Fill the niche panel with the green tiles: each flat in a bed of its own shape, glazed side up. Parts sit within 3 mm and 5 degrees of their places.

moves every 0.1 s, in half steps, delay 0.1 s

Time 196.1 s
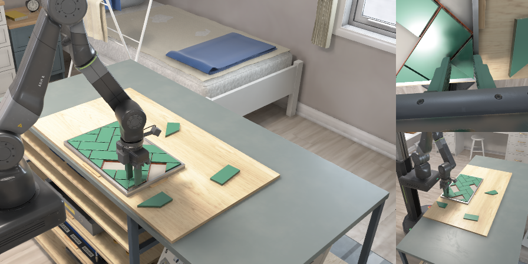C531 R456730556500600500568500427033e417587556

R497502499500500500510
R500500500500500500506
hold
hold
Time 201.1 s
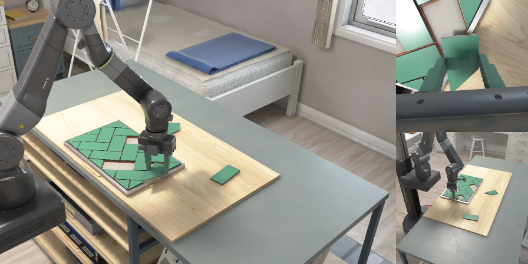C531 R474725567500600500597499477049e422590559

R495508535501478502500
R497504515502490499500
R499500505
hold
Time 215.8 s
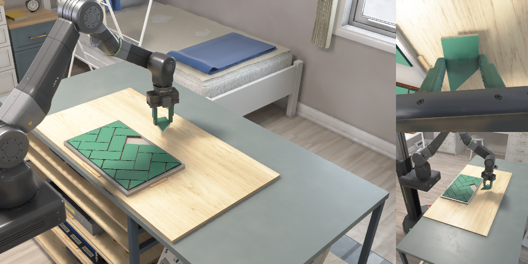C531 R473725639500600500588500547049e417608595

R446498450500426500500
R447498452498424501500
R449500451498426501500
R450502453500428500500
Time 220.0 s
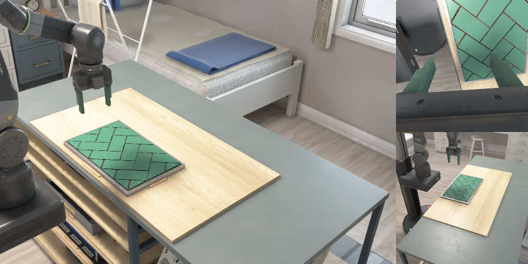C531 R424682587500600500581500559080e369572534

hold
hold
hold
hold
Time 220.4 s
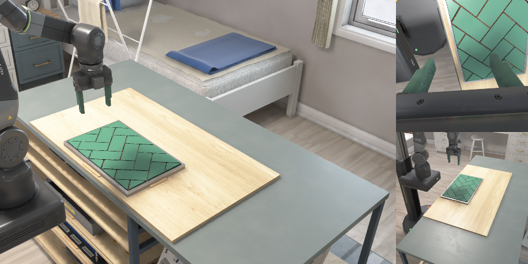C531 R424682587500600500580500559080e369572534

hold
hold
hold
hold
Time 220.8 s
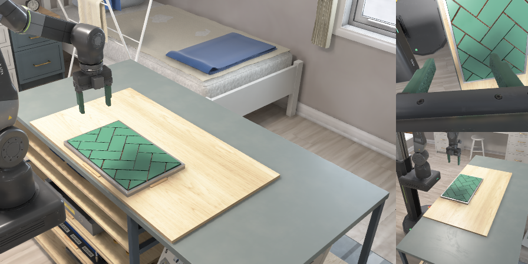C531 R424682587500600500580500559080e369572534

done
